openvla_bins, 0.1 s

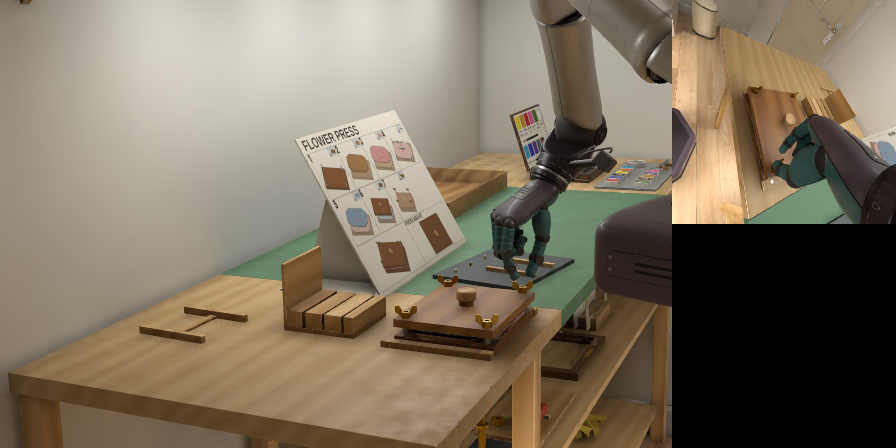R 284 70 1587, 4 98 20, -93 12 -36, 4, tips 15 34 124, 16 62 125, 6 44 74, -10 40 66, -22 39 60. Base. Camera 505, -4 -98 -22

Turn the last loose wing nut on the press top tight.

126 131 130 130 97 125 18 128 128 128 128 128 128 128 128 128 128 128 128 128 128 128 128 128 128
